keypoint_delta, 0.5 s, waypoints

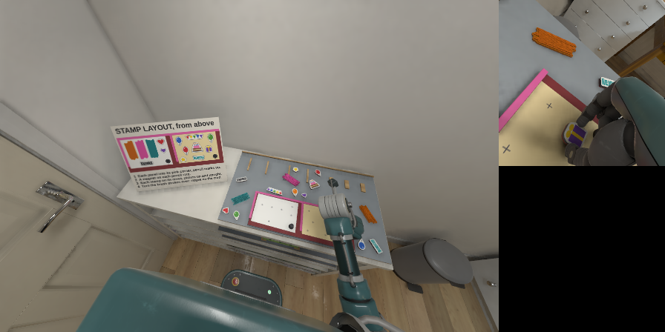R 349 658 183, -1 100 -1, 98 1 -18, 12, tips 15 29 124, 15 66 125, 6 45 62, -10 43 56, -22 42 51. Base. Head 14 54. Camera 697, 0 81 59, 100 0 0

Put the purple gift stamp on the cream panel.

R500503499513501499490500504t501504499i500497500m500500500r500500501l500500500
